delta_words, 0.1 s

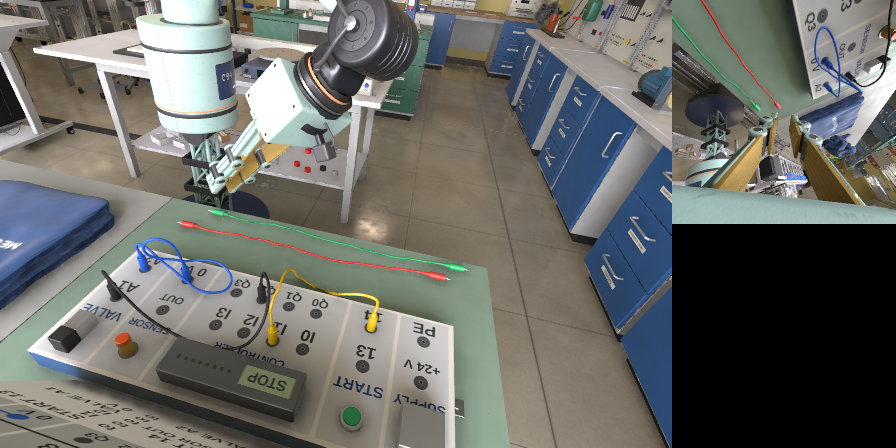R -168 323 532, -65 74 19, -62 -36 -70, 24. Camera 1279, 5 61 79, 100 -8 0

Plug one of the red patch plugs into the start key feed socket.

R left 2 down 15 away 10 tipaway 7 ccw 6 tipleft 2
